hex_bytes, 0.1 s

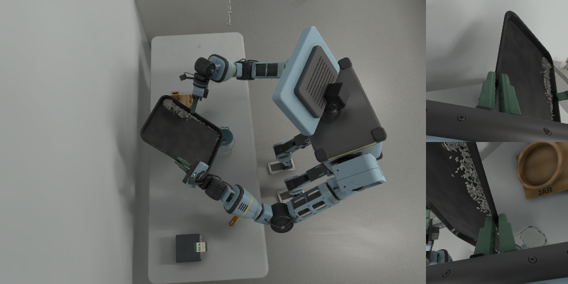R -107 1304 643, -29 72 -63, 1 67 75, 8. L -158 1270 383, -76 20 62, 55 -31 77, 8. Base. Camera 1562, -1 94 35, 100 1 0

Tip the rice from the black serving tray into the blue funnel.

8047FB7F27F98197E1FFB80D8037FF7F681B812FFF800800800
